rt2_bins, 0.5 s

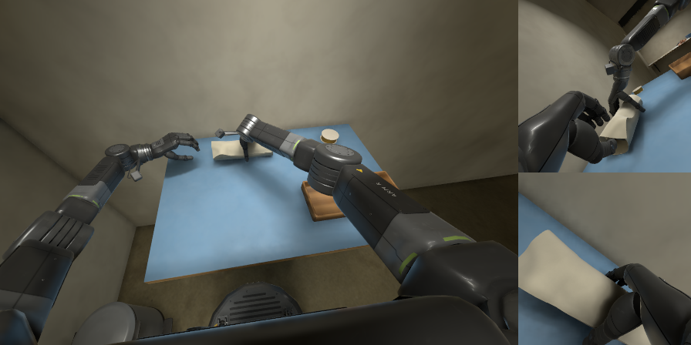R 676 -22 32, 2 0 -100, 100 1 2, 96, tips 15 -12 123, 21 106 124, 5 107 126, -13 107 121, -28 105 102. L 607 179 102, 24 -67 -71, -28 65 -71, 31, tips 15 -24 124, 21 -70 125, 4 -70 125, -13 -69 121, -27 -72 109. Base. Head -7 50. Camera 75 -7 613, 62 -8 -78, -12 -99 0

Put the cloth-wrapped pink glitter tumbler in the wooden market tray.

0 128 128 124 128 129 126 0 128 128 128 128 128 128 128 128 128 128 128 128 128 128 128 128 128 128 128 128 128 174 128 128 128 128 128 128 128 128 128 128 128 128 128 128 128 128 128 128 128 128
